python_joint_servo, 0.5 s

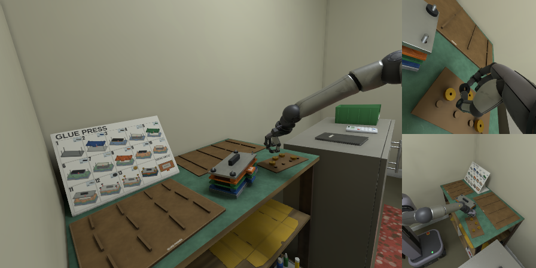R joints 142 42 20 99 -94 -39 69, 568 -273 69, -1 0 -100, 95 -31 0, 8, tips 15 24 91, 15 52 92, 5 37 55, -8 34 50. Torso joints 628. Base. Camera 156 427 366, 77 -59 -24, -62 -78 -10
arm.servo_j([2.484, 0.731, 0.342, 1.732, -1.633, -0.682, 1.202])
arm.gripper.move(0.008)
arm.move_thumb(0.015, 0.024, 0.091)
arm.move_index(0.015, 0.052, 0.092)
arm.move_middle(0.005, 0.037, 0.055)
arm.move_ring(-0.008, 0.034, 0.050)
torso.move(0.628)
base.move(0.000, 0.000, 0.000)

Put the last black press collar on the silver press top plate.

arm.servo_j([2.394, 0.621, 0.576, 1.617, -1.407, -0.694, 0.864])
arm.gripper.move(0.000)
arm.move_thumb(0.015, 0.028, 0.089)
arm.move_index(0.016, 0.048, 0.090)
arm.move_middle(0.005, 0.037, 0.054)
arm.move_ring(-0.008, 0.035, 0.049)
